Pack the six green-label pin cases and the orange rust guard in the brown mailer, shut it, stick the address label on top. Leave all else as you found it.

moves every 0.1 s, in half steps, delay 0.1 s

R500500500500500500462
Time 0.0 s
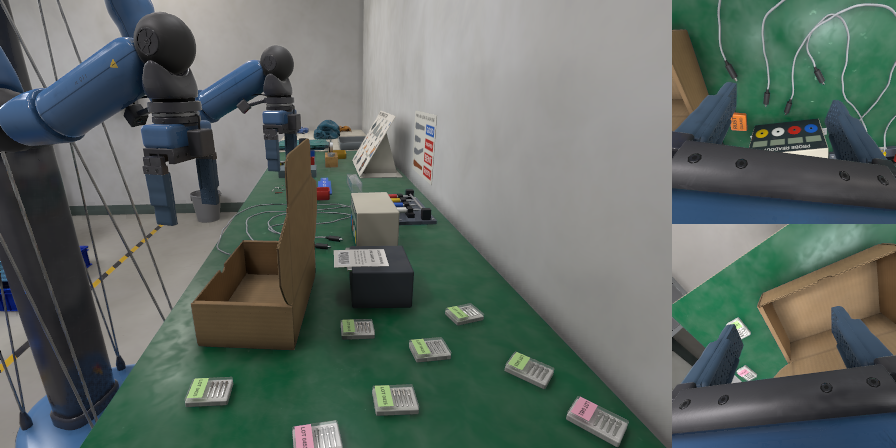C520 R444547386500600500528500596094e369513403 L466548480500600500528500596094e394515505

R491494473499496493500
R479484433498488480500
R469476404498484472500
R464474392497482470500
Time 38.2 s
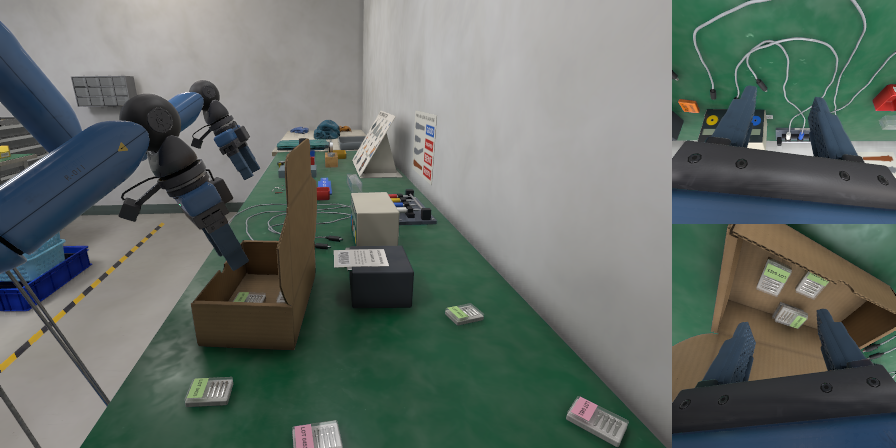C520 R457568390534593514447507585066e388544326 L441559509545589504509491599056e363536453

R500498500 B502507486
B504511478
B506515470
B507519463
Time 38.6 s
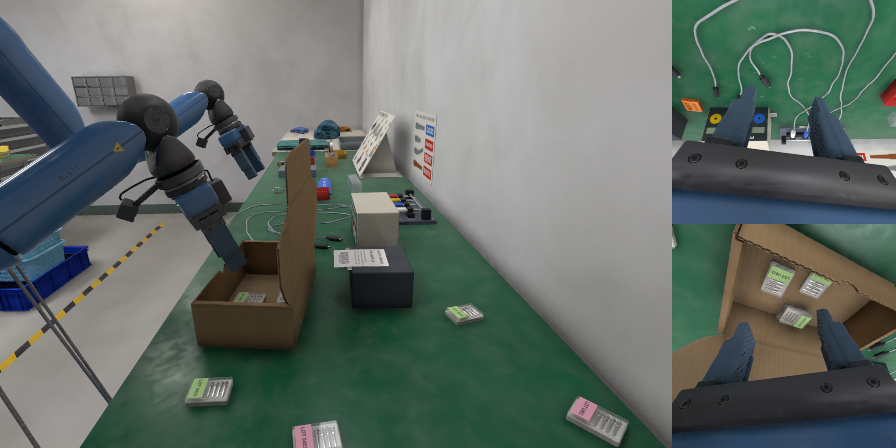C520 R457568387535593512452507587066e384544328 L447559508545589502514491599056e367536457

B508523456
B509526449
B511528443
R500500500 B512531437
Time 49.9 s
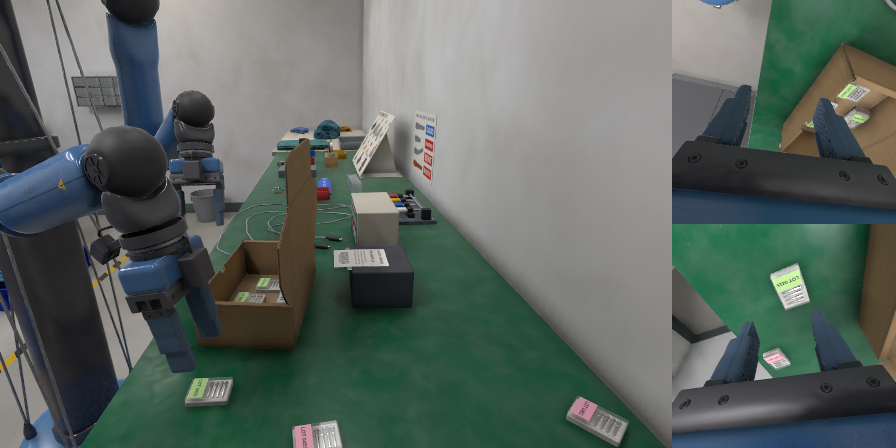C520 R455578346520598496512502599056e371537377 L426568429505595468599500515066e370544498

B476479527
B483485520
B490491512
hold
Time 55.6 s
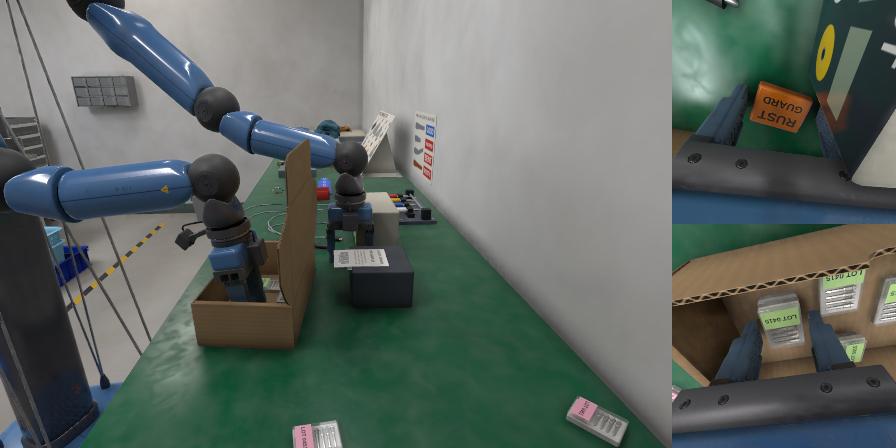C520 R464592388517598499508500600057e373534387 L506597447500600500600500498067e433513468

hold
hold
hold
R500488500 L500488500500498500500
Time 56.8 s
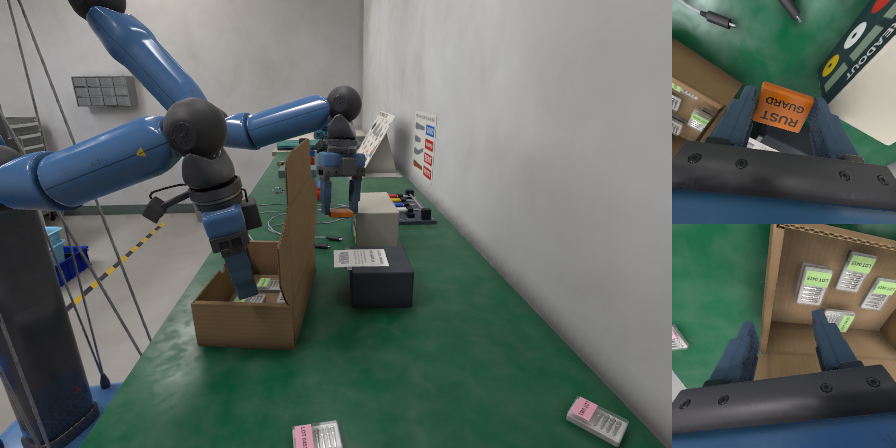C520 R466571374515598512467494594057e377531380 L499568454497599488591508542057e425523475

R501470445507454493500 L399504508502450490500
R508474438507454493500 L406514459503450494500
R517482436510452493500 L423514424503452500500
R523486439510452493500 L438510405501456501500
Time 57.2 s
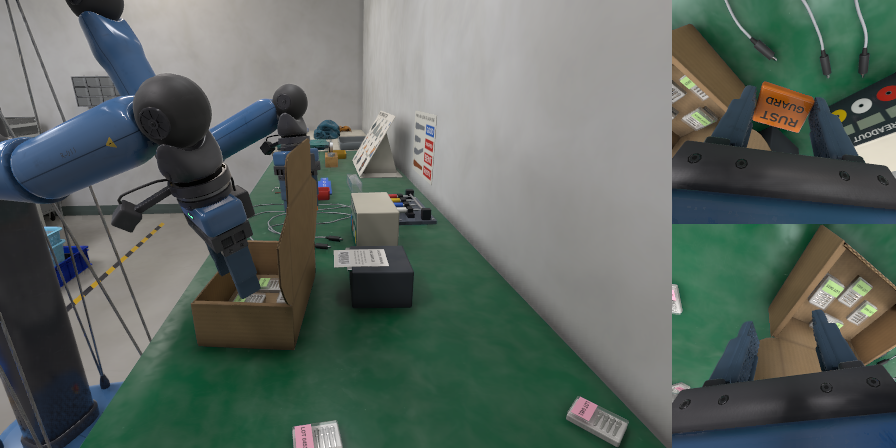C520 R467564361513596526432490572057e385524369 L475569451508599491565501576057e399538478

R525484450510454491500 L451508399501460504500
R529478463510454488500 L456508399503462506500
R532476473512454486500 L461516398501464507500
R535478479512456484500 L466526401501464507500
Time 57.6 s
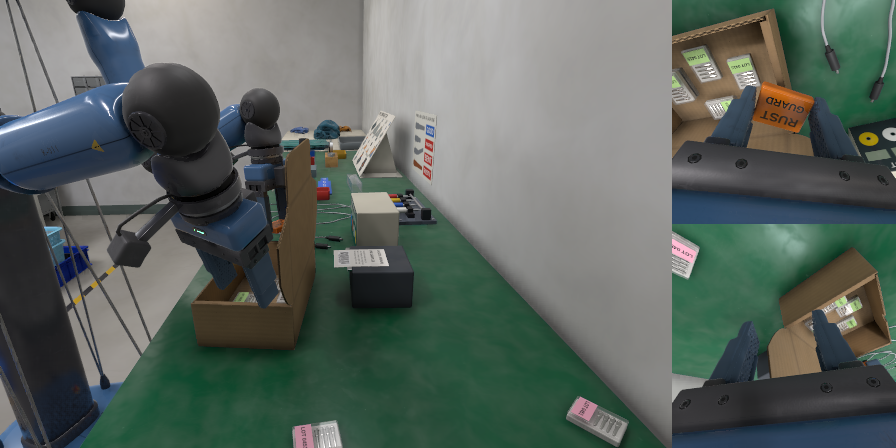C520 R474560351510592538410492543057e394512359 L466572428507600496540501592057e397538469

R533484480512460484500 L472536410501468507500
R531486480511464485500 L475540420503470506500
R522488485506476489500 L475548425503472506500
R507494496503490494500 L475558428503472506500
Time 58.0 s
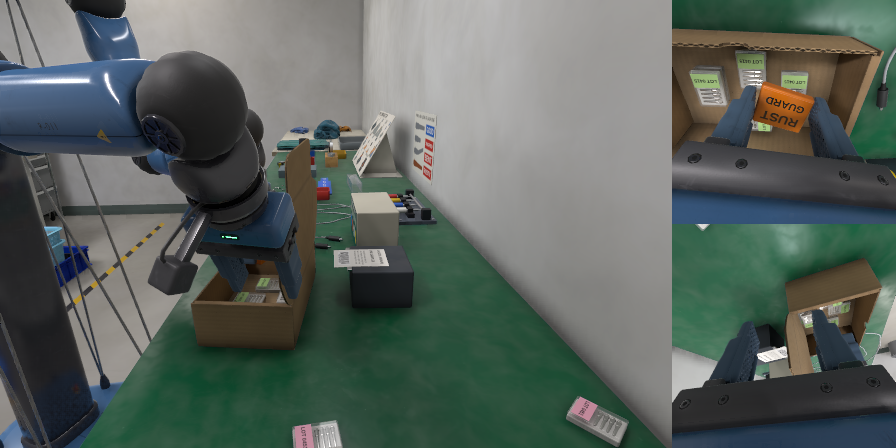C520 R480557347508587548402500517057e403496352 L460581409502600499517500599057e398535461

L481560450501480504500
L494556481499492501500
L500538500
L500516503
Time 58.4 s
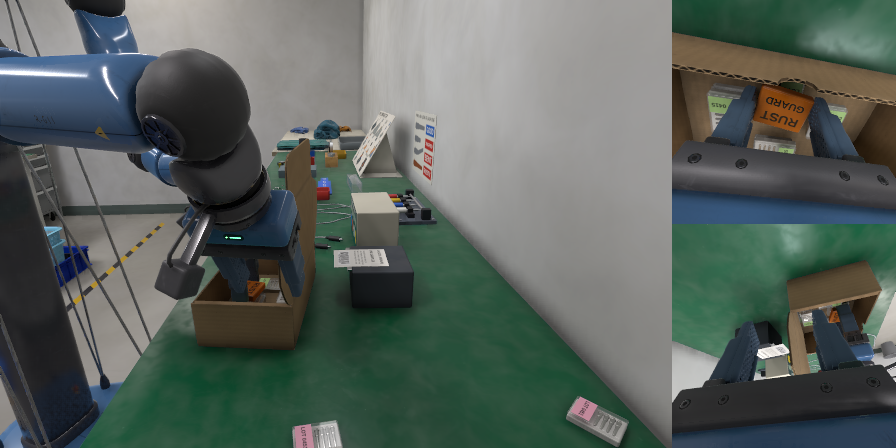C520 R480557347508587548401500516057e403495352 L457592403500600500508500600057e399534458

L501502501500500500500
hold
R499500499500500500483 L500500500500500500510
hold
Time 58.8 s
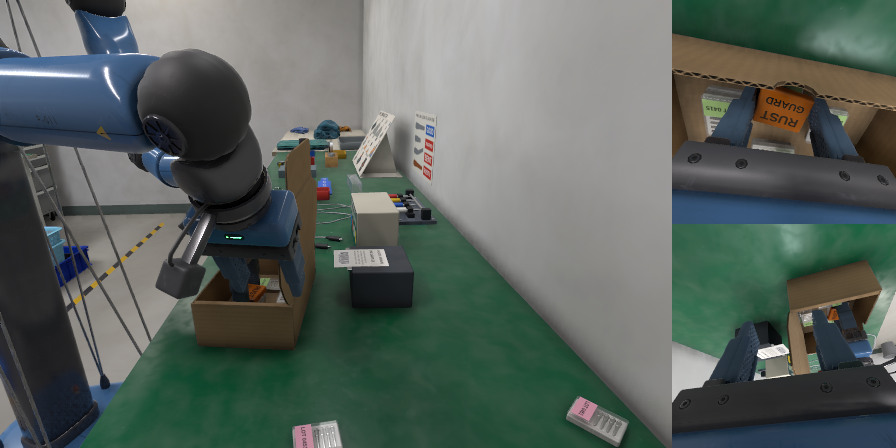C520 R480557347508587548401500516057e403495352 L457593403500600500508500600057e399534458

R500498500
hold
hold
hold
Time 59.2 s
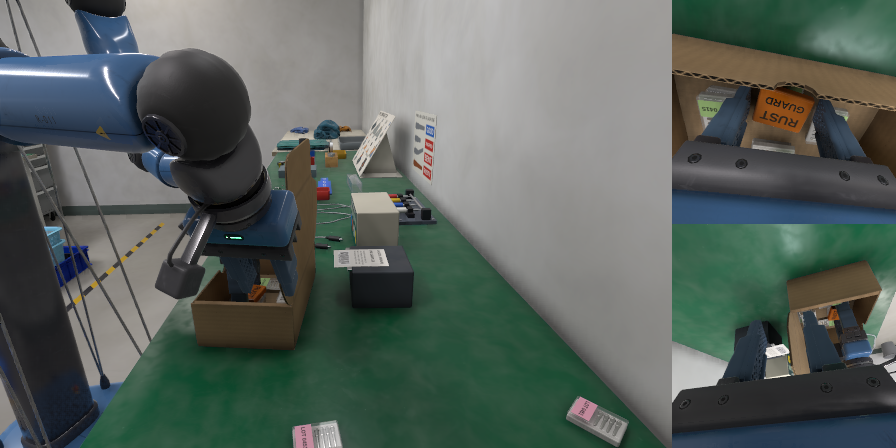C520 R480557347508587548401500517040e403495352 L457593403500600500508500600067e399534458

hold
R502490526500494500500 L500470503500502500500
R506474565501484499500 L501426504497504500500
R508492574502484496500 L507416523490516498500
R506534554 L516440553485534498500
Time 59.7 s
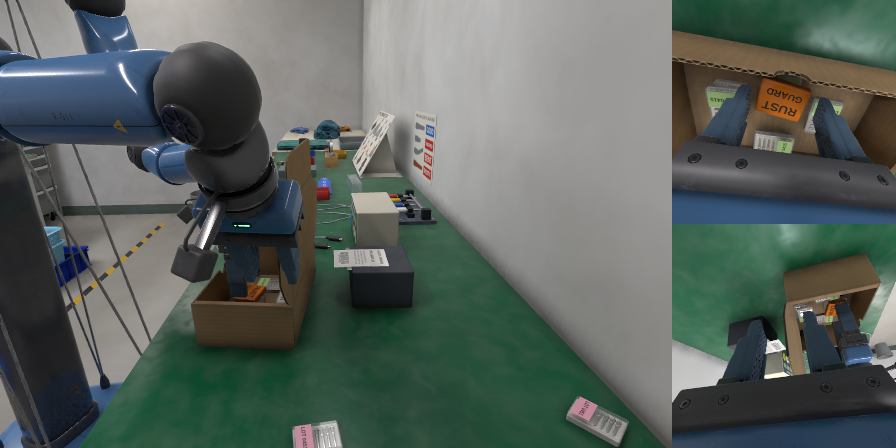C520 R481554356506587549400501509040e404498358 L458583404501600498511502599067e398535459

R502544528 L521458570480544496500
R501522510 L524460570479544492500
L524462568481544491500
L521468567481544491500
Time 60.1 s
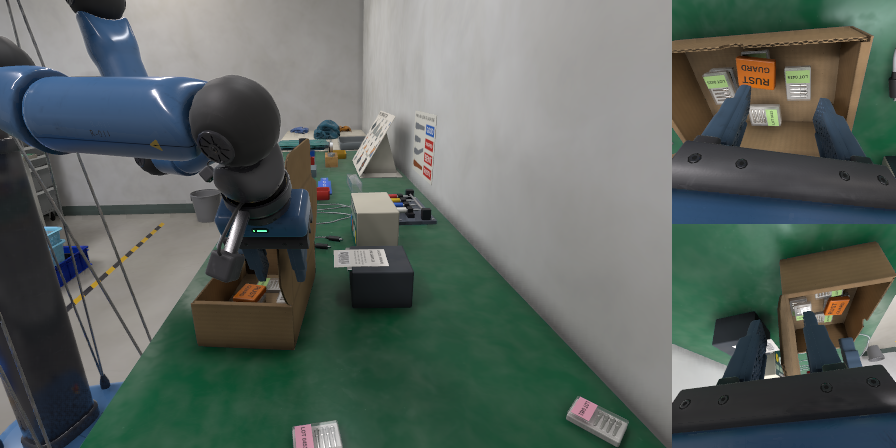C520 R482561361505587550400502508040e404499359 L463572419502598482542515589067e396538470

R499498499 L521470567479544489500
L522470569479544486500
L524472570480542484500
L525472569478542482500
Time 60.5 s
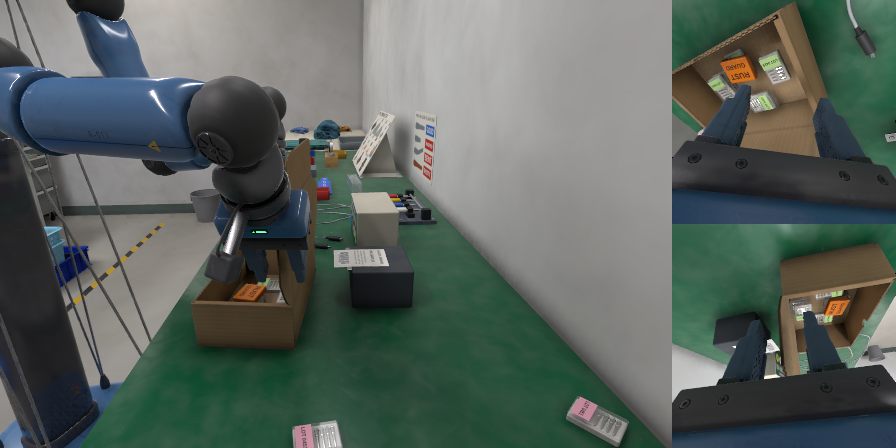C520 R482560361505587550400502508040e404499359 L468566434502594466571523567067e396540479

L527472565480542481500
L531472558480540481500
L536472546480540481500
L540472532480540478500
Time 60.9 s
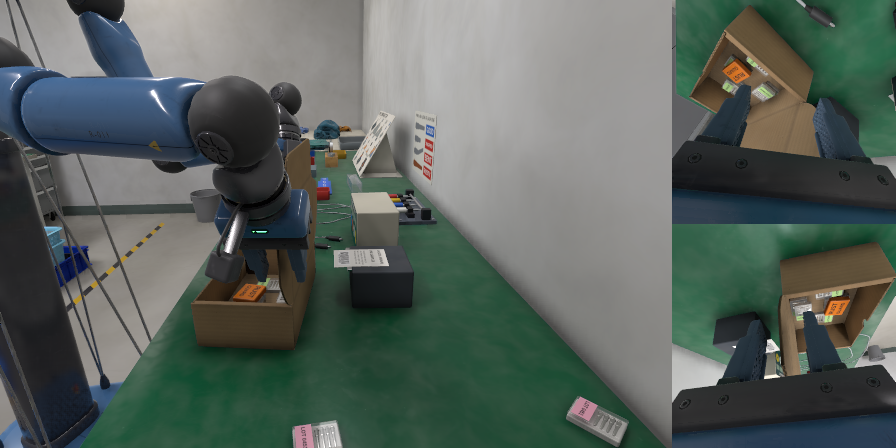C520 R482560361506587550400502508040e404499359 L474559447502586449591520537067e401539485

L542472516480538478500
L545468505480538478500
L544476492480536478500
L538494476481532479500
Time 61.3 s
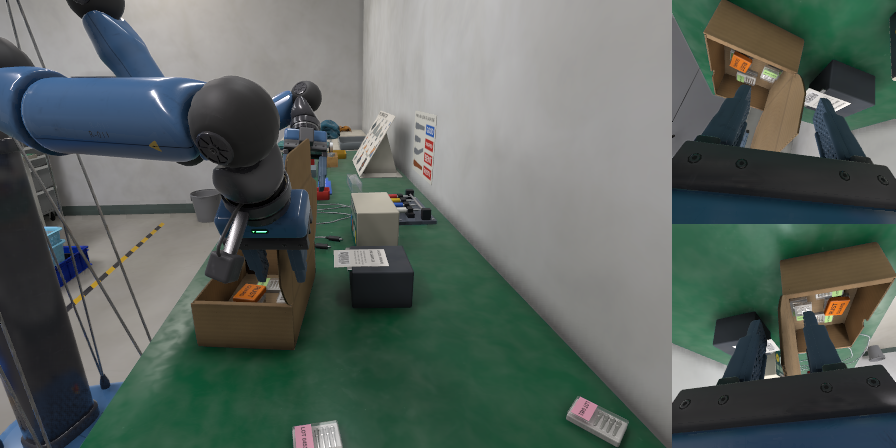C520 R482560361505587549400502508040e404499359 L483554450499578437599509510067e408535487

L524518464489522485500
L506540454496510493500
L497538462
L496516484
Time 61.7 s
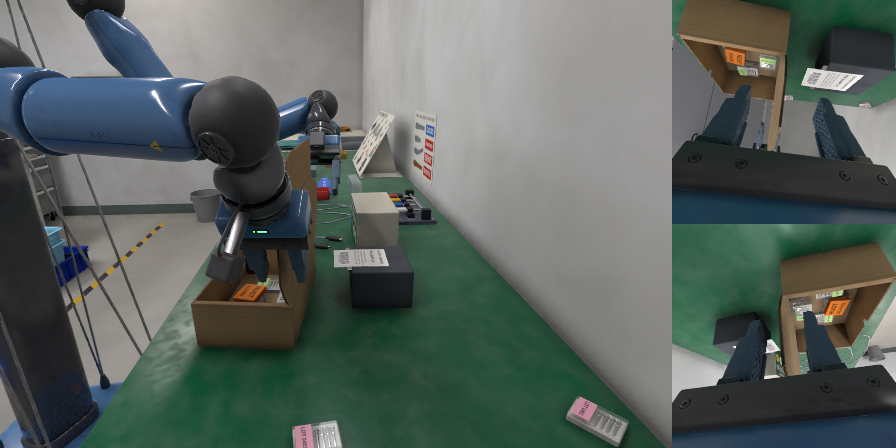C520 R482560361505587549400502508040e404499359 L488557443495572431600498492067e413533486

L497502497
L499500501
R500500500500500500460 L499500501500500500460
R500500500 L500498500500500500460
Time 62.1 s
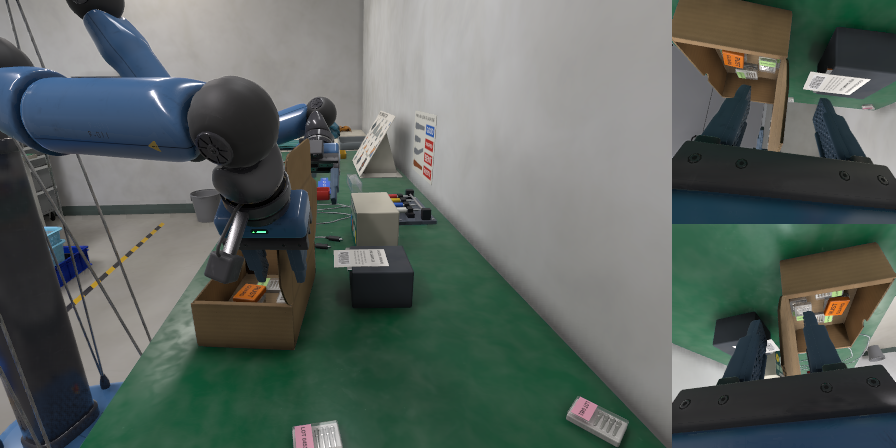C520 R482560361505587549400502508040e404499359 L488559441496572431600498492067e412533485

L500498500500500500460
hold
L499500501500500500460
L499500501500500500460
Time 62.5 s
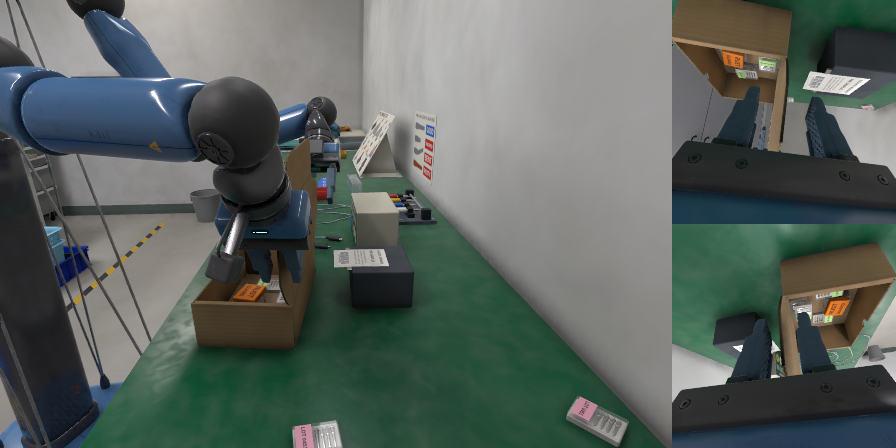C520 R482561361505587550400502508015e404499359 L488559441496572431600498492036e412533485

L500500500500500500472
hold
hold
hold
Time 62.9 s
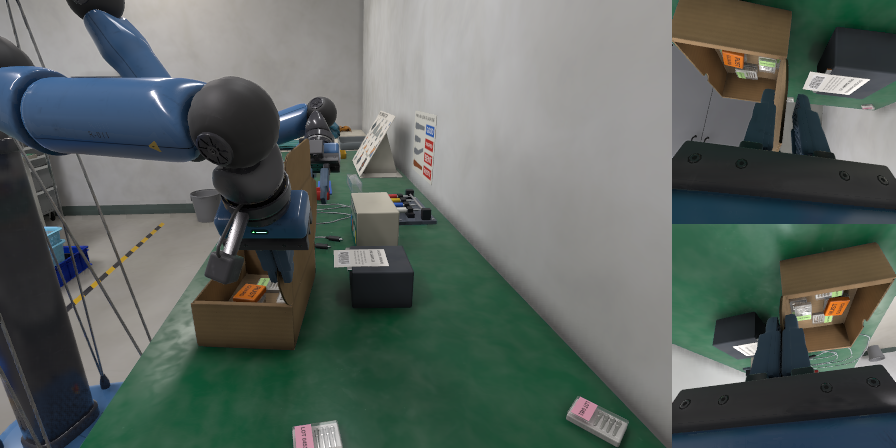C520 R481561361505587550400502508006e404499359 L488559441496572431600498492008e412533485

hold
R496500501500512500500 L494498500500488500500
R490500504500528500500 L487500501499470501500
R483500505500540500500 L480500499499460501500
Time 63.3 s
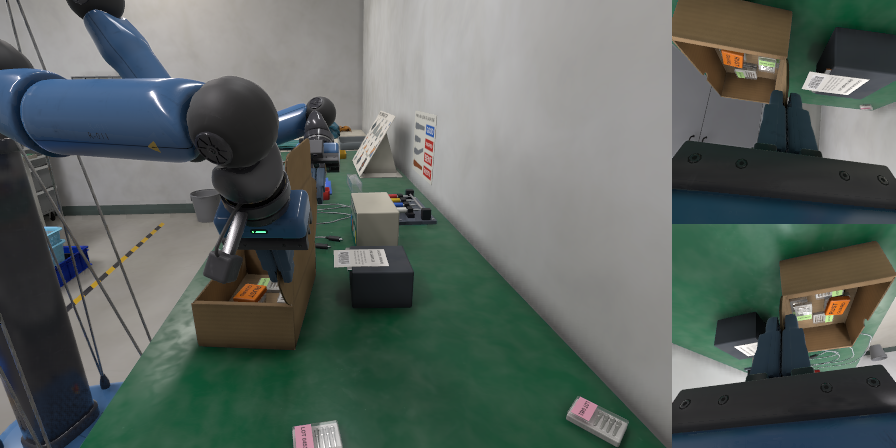C520 R481560361508587549401502514006e399506360 L487559441500572431600498499006e407536485

R478500506501548501500 L478500496500452500500
R478500509501552501500 L478500493500448500500
R480500513500552500500 L478500490500446500500
R482500516500554500500 L479502489500446500500
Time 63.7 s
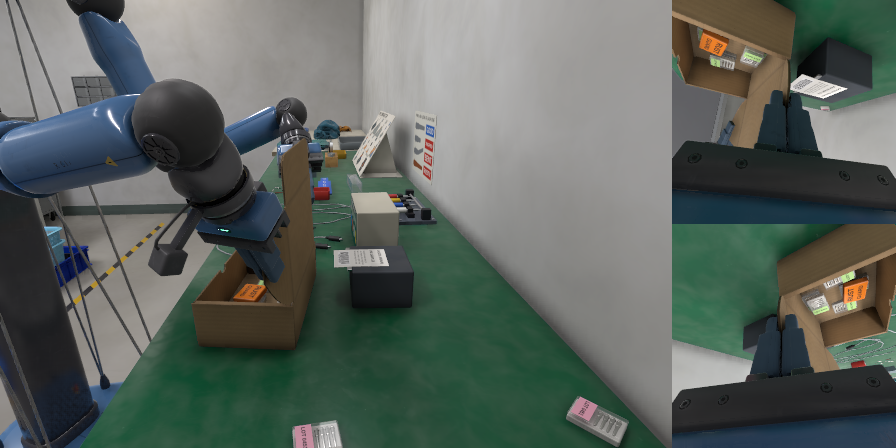C520 R477560362524586545411501545006e389519364 L483559440522572434595499530006e394541485

R482500519501554501500 L479502486499446499500
R484500520501554501500 L481500485499446499500
R486500521500552500500 L484500482499446501500
R489502521500552500500 L485500481499448501500
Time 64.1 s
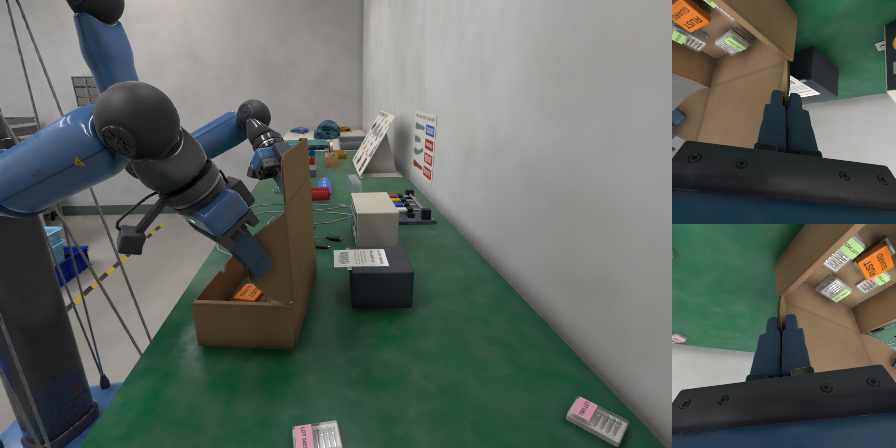C520 R473560365542586529441501581006e374532373 L478560438550571451571499571006e375545485

R490502522503552500500 L487500480499450499500
R492502524501550499500 L487502480499450496500
R492502524502546496500 L488502481497452494500
R492506521503544492500 L488504481498456491500
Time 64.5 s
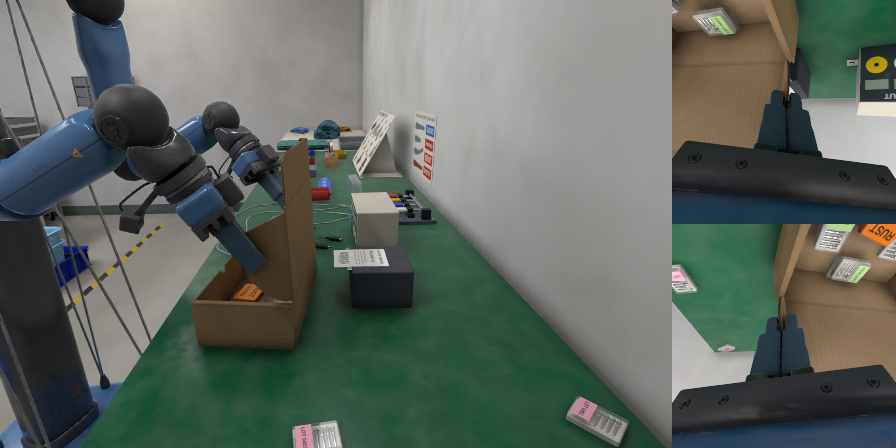C520 R471561370551585511477502597006e366537379 L475560434567570474538499593006e370545485

R491508519503540486500 L487508482496460487500
R489508518502534482500 L487510485495464483500
R485512516503526476500 L483514491494472476500
R482518513503520468500 L480518493493480469500
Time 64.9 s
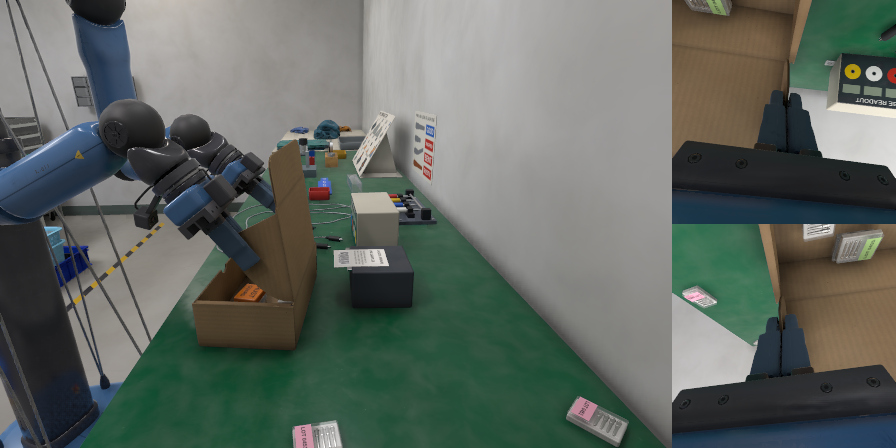C520 R469562373563578496506501600006e354542384 L472561430579560494509499600006e367545487

R481522509500512462500 L479524498495488462500
R480524508498504459500 L480528499495494459500
R481526503497498462500 L481528503497502462500
R484526501496492469500 L483526505501506469500
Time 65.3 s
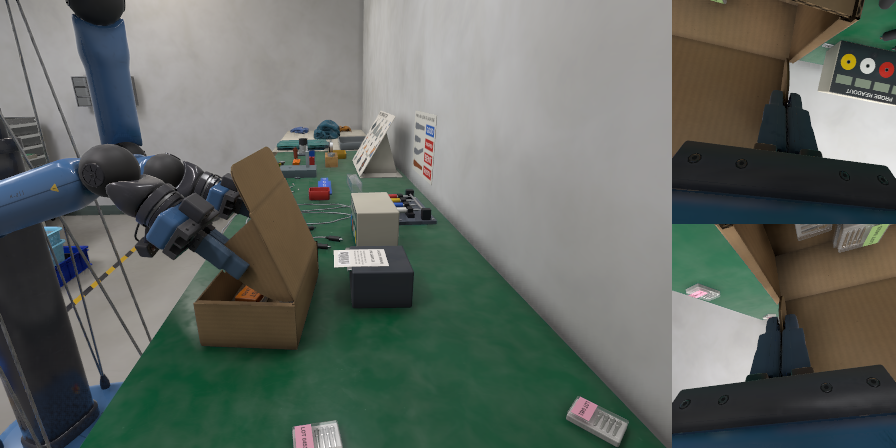C520 R465567375583555489514498599006e335545386 L468566430594533497502503600006e362545494

R490520498492486480500 L488520508505510479500
R493514495491486490500 L494514508508512488500
R494508497493492495500 L495508507506508495500
hold
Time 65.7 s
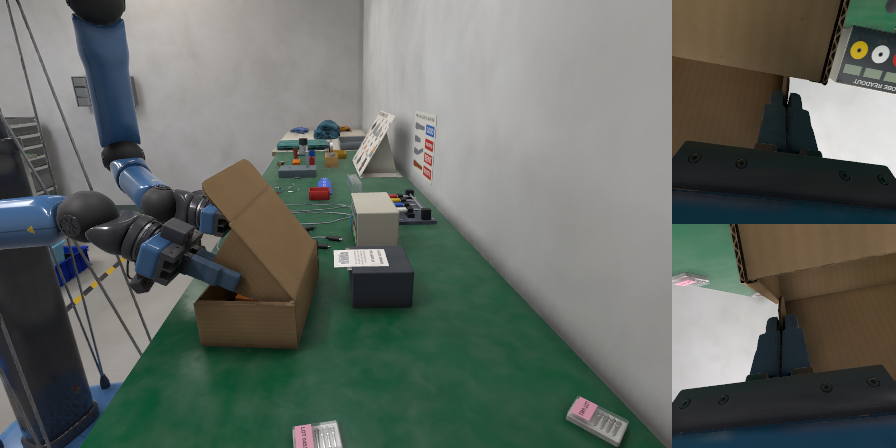C520 R463570374591540494506501600006e330545386 L466570431598517490510498599006e359544497

hold
R499502501500498503500
hold
hold
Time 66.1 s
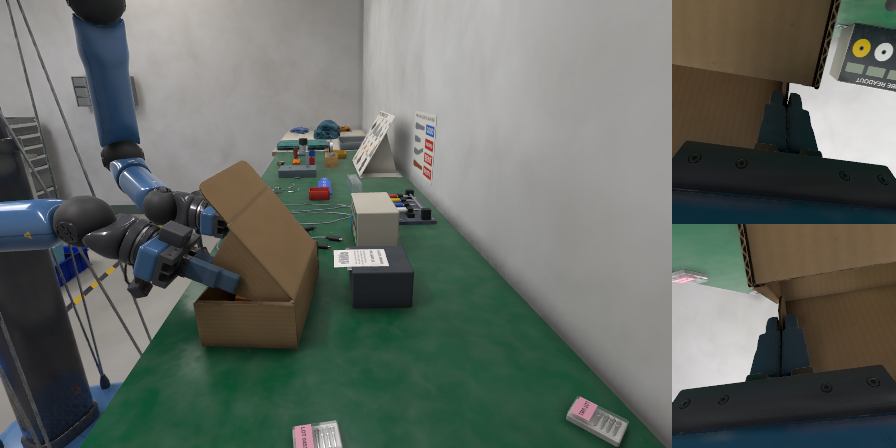C520 R463570374592540495505502600006e330545386 L466570431598517490510498599006e359544497

R497502503500500503540
R497502503500500503540
R497502503500498503540
R499500501500498503540
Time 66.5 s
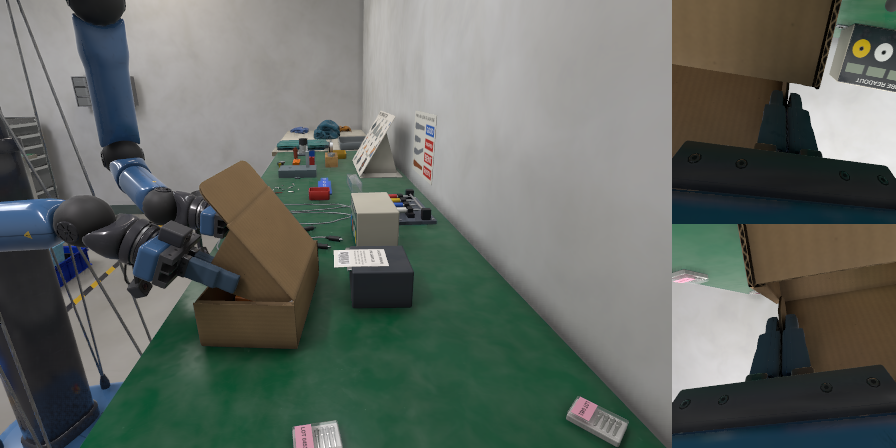C520 R463571374591540494505502600020e329545386 L466570431598517490510498599006e359544497

R500500500500500500540
hold
hold
hold
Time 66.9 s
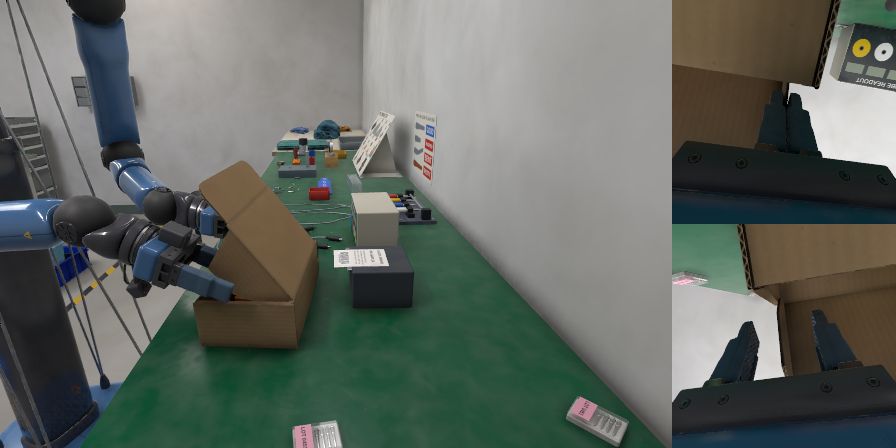C520 R463571374591541495505502600064e329545386 L466570431598517490511498599006e359544497

R497494500499500501500
R474472502490494507500
R454450506478488512500
R463438510468484518500
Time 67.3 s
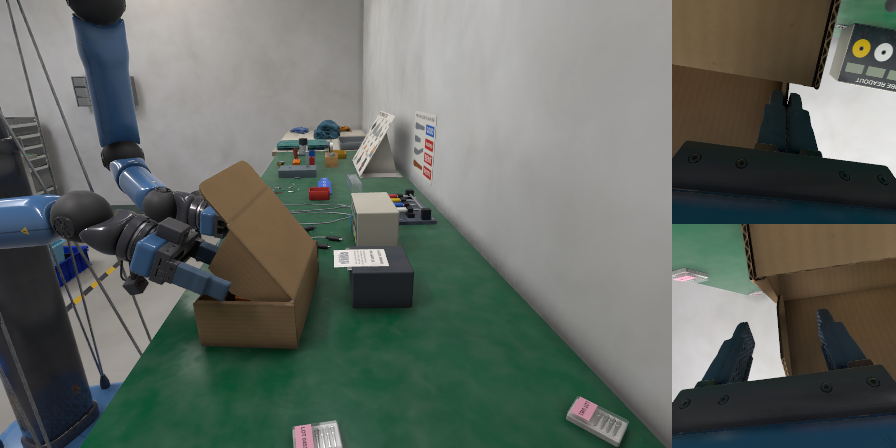C520 R459567374590544495502508600067e326545387 L466570431598517490510498599006e359544497

R484436509461478522500
R494434508459474524500
R494436508462474524500 L501502501500500500500
R494436508462472524500
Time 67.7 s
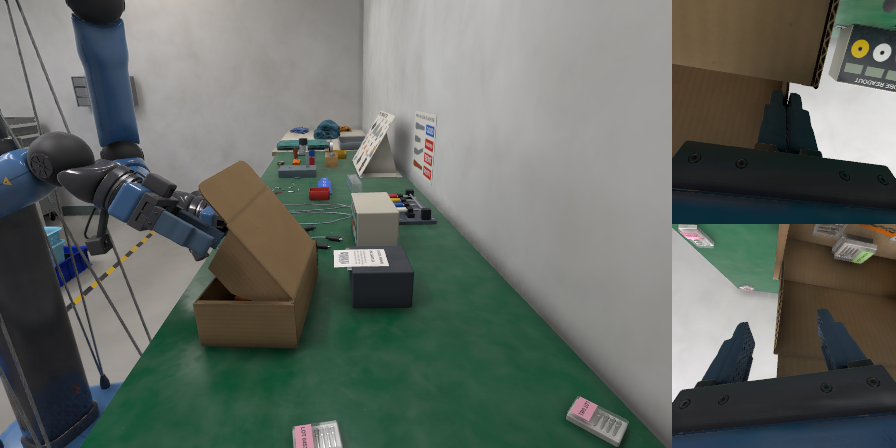C520 R455552376582557495482534592067e332545386 L466570431598518490510498599006e359544497

R494434511464470522500
R489438518464468522500
R487444528466468523500
R490446539468466524500
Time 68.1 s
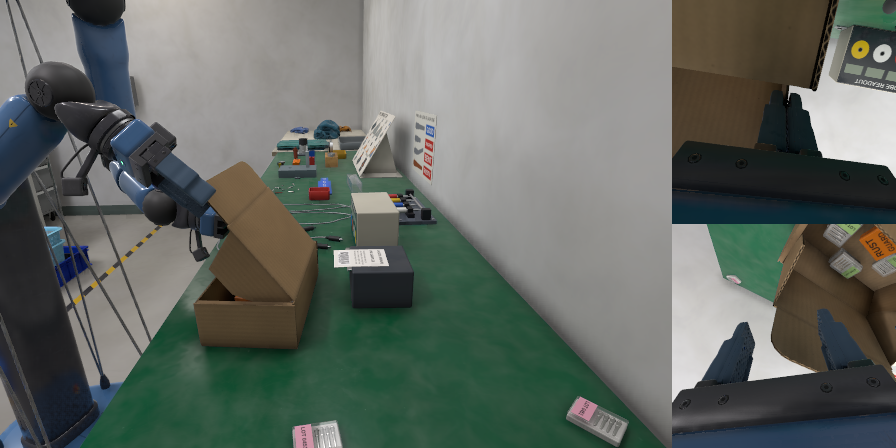C520 R452539380572569496455552572067e346543386 L466570431598517490511498599006e359544497

R496448547469464523500
R515450549469462520500
R535452550470462517500
R550466549471460518500
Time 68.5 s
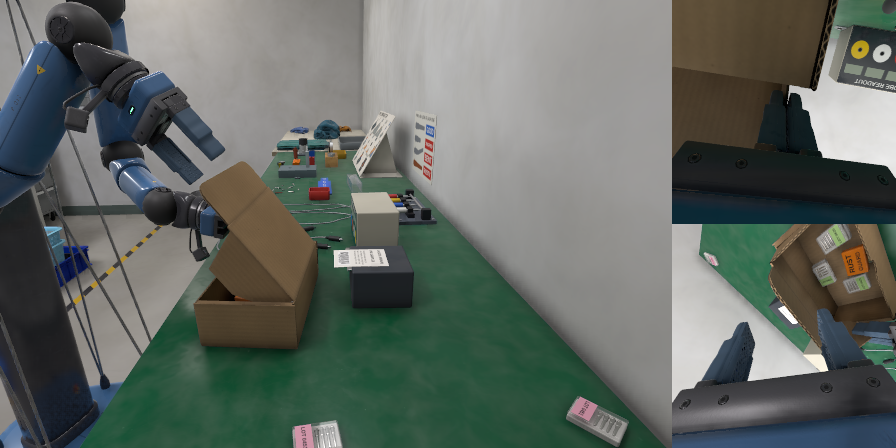C520 R454527390561579497429557542067e365538389 L466570431598518490510498599006e359544497

R558486542472462520500
R560518530478468520500
R552542518485478519500
R518542508494488511500
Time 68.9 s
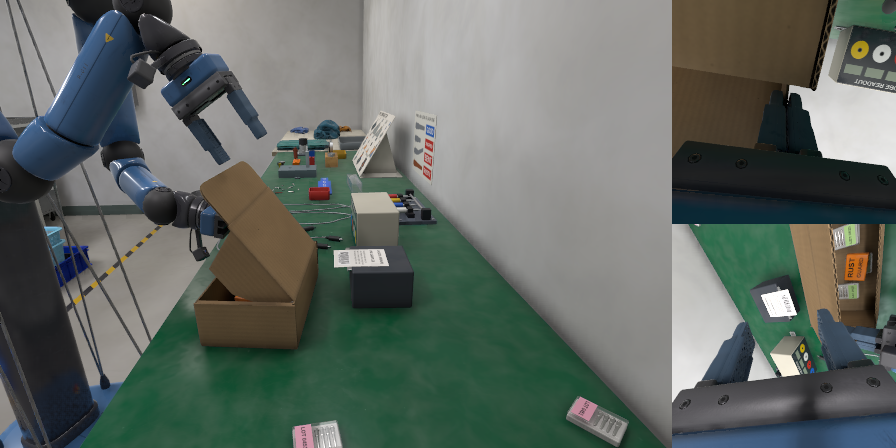C520 R467528398549587496414549511067e380530393 L466570431598518490510498599006e359544497

R483532502
R467526500
R466526501
R470530503
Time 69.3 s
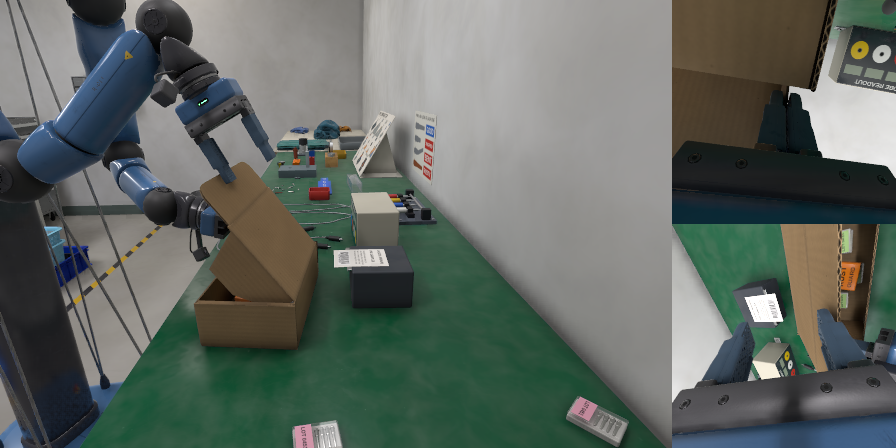C520 R464535399547588496412547508066e373533392 L466570431598517490510498599006e359544497

R476538503
R483544502
R487546501
R493546501
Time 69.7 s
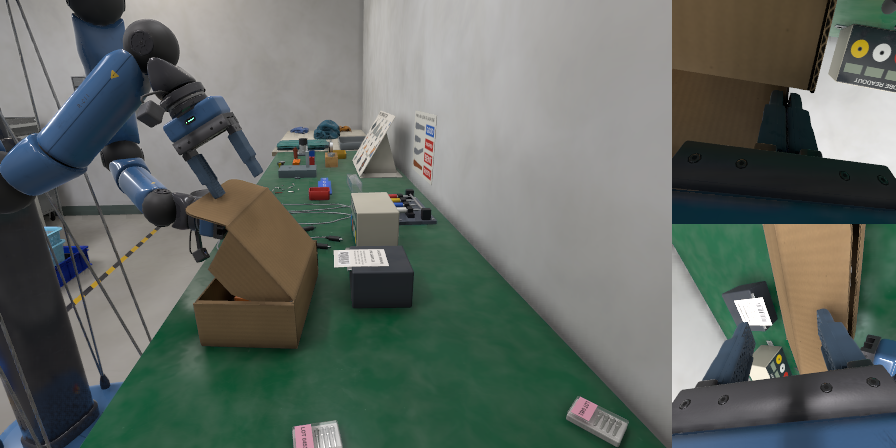C520 R460542399547588496412547507066e366537392 L466570431598517490510498599006e359544497

R497544500
R499530501 L501498499
hold
hold
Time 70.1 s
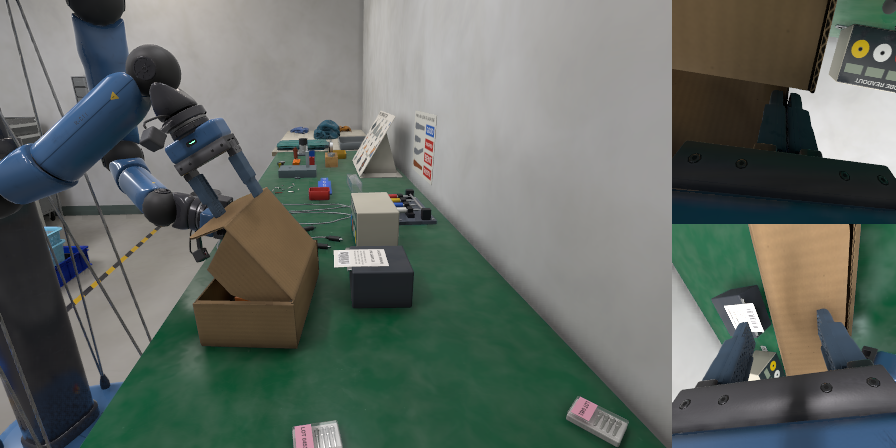C520 R459548399547588496412547507066e364538391 L466570431598517490510498599006e359544497

hold
L500498500500500500514
hold
hold
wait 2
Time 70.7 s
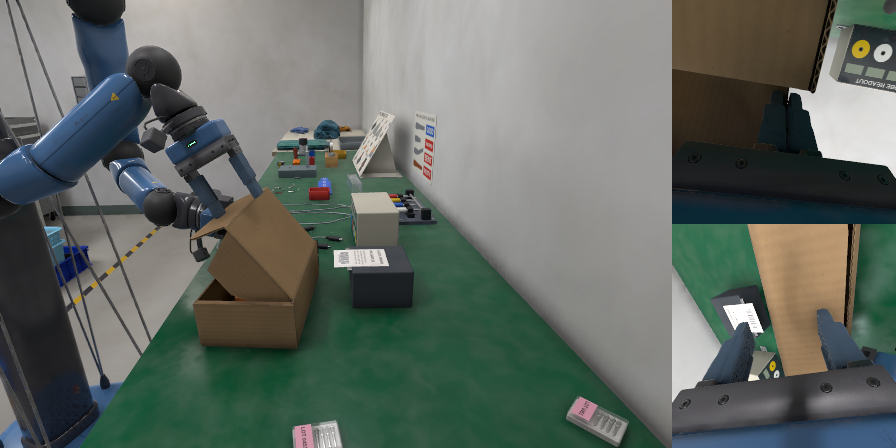C520 R459548399547588496412547507066e364538391 L466570431598517490511498599006e359544497

hold
L486504502498502507500
L463506507495504518500
L461512517492506529500
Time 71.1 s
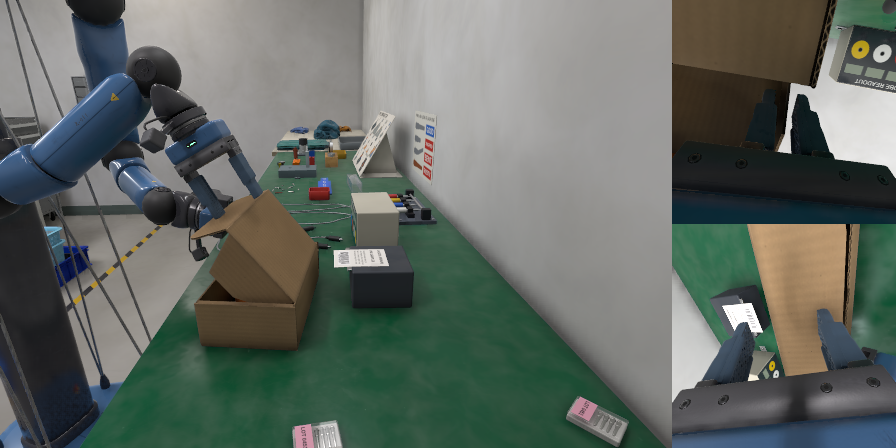C520 R459549399547588496412547507067e364538391 L464570431597521489512500599020e357543500

L481518523487508536500
L502516523486508538500
L513510520487508536500
R504512496500502503500 L520512519487508536500
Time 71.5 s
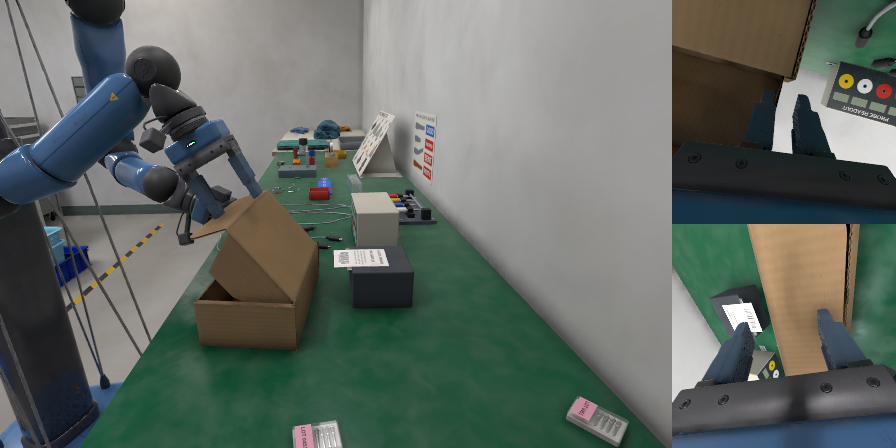C520 R459548399547588496412547508067e364538391 L460572434589541481516511598022e352542502

R506528497500502506500 L529514514486506538500
R507536499500500508500 L527518508489504529500
R506540497500500508500 L515522505494502514500
R503540497501500507500 L507522505
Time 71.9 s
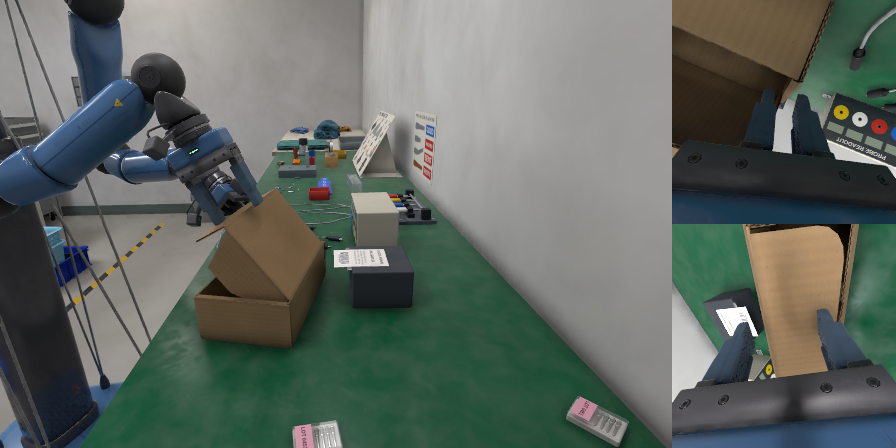C520 R459553399543590496410543508066e365538391 L464575436574560469518526595022e352543496

R504540499501500507500 L507514505
R506540500500500508500
R506540500501500510500
R504538499
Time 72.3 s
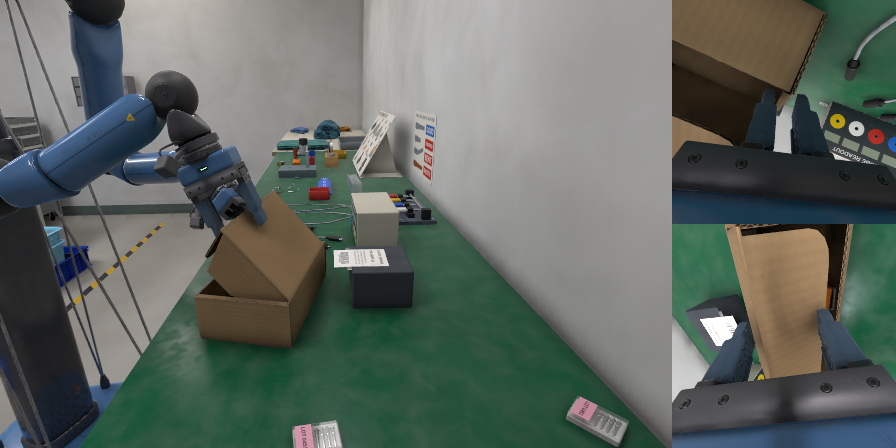C520 R460560399538593496408538508067e365538391 L464578437574560470518526595020e353543496

R501544499501500504500
R497552497
R492558497
R486560497498500515500
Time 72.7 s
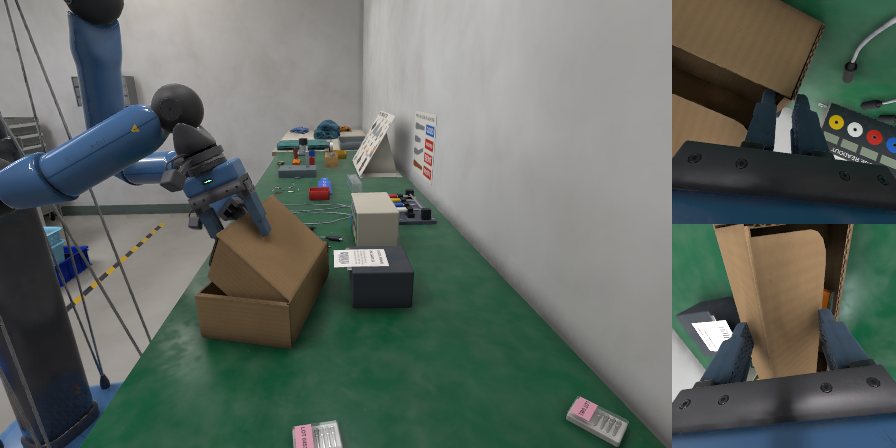C520 R461565399538592498408538509069e363538391 L463579437573561470517526595020e353543496

R482562498499500531500
R479570498501500548506
R478576496501500564500
R476588495500498571500
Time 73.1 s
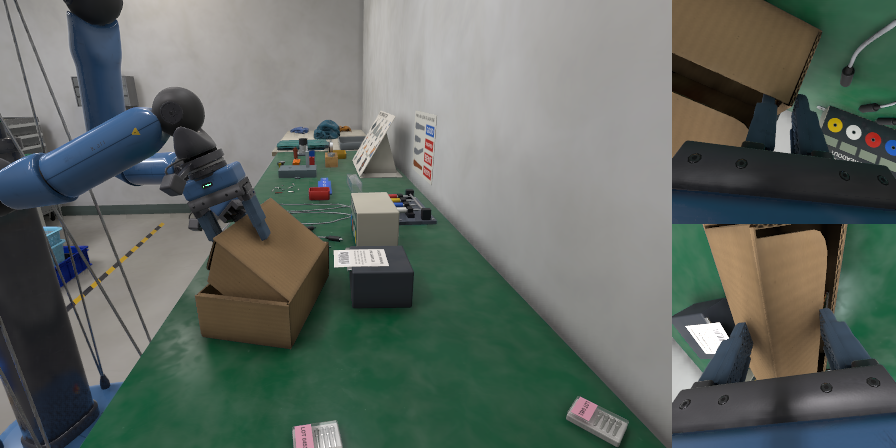C520 R460566400530596500405529510071e371535391 L463580437573562471517525595019e353543496

R507506499500500494500 L507504499500500500500
R503504500497500479500
L507504499
hold
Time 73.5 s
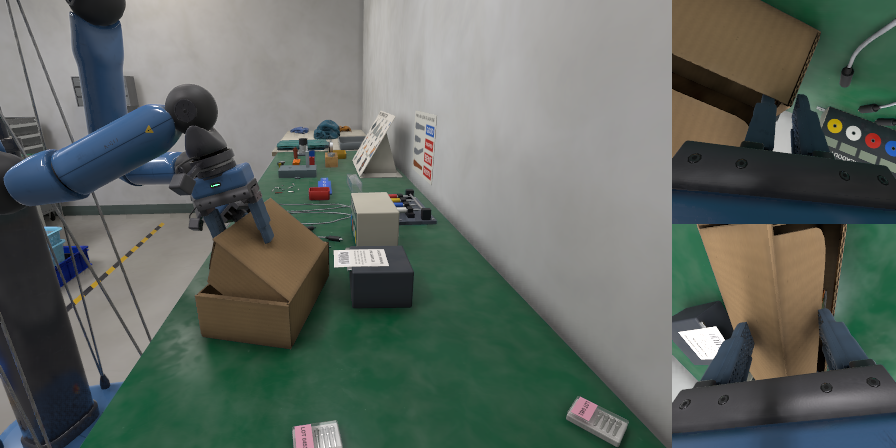C520 R461566400530595500405530511068e369536391 L463579437572562470518525595020e353544496

hold
hold
R489504502 L487504501501496501500
R480504502 L473504500501490501500
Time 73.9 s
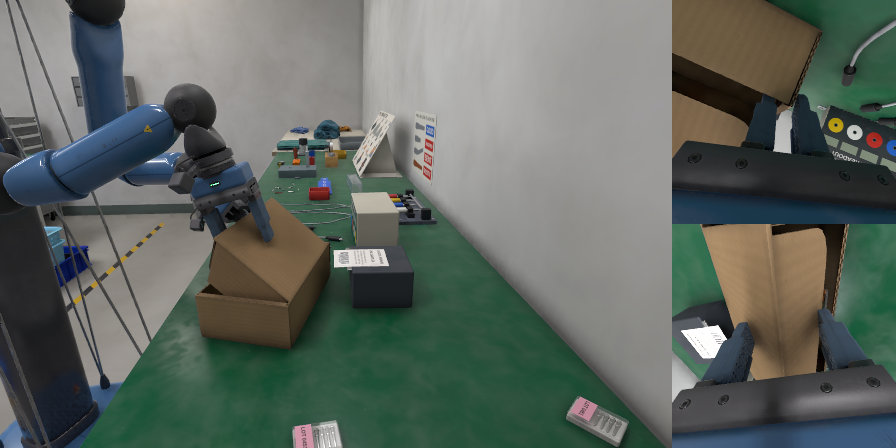C520 R461566400529596500405529510068e368536391 L464579437573562471517525595020e352543496

R475504499 L462506500500488503500
R472506496 L458506498499488501500
R472508493 L459506497501488501500
R475508493 L465504494501490501500
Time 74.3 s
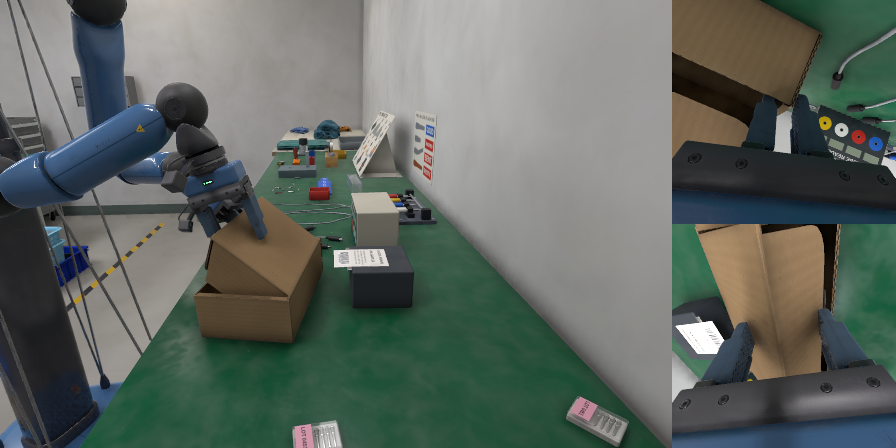C520 R457565401530595501405530509068e364538391 L456579438575562477508525596020e350542502

R483510491 L476506492
R489512488
hold
hold
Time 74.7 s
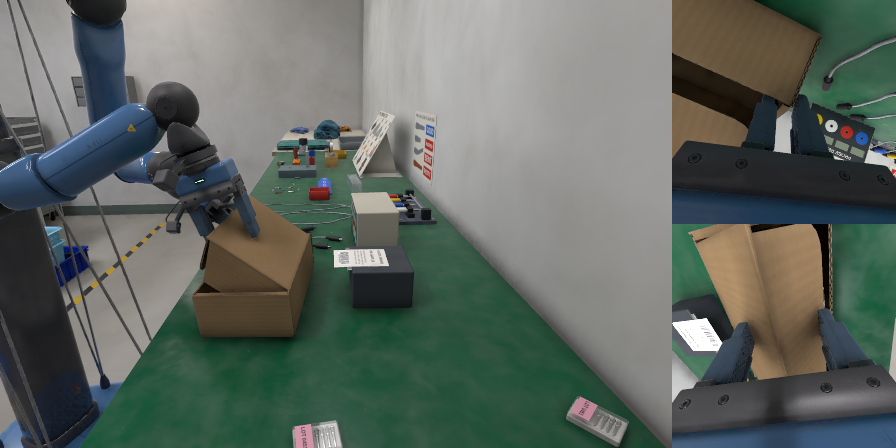C520 R455565402531595501405531508068e363538391 L453579438576562480505525597020e350542503

R500508494498504504492 L502506496
R507504499497502506500 L506504500
R513504499496500504500 L499498501
R510506499496498501500 L487488504
